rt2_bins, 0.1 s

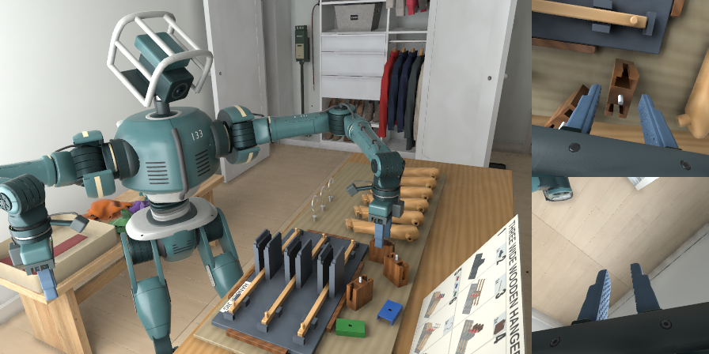R 384 -357 170, 1 -1 -100, 100 0 1, 26. L 487 417 82, 0 0 -100, -49 87 0, 46. Base. Camera 1189 -259 678, -82 40 -40, 46 89 -6

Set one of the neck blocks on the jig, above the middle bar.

0 128 128 128 128 128 128 195 128 128 121 128 128 128 149 128 128 128
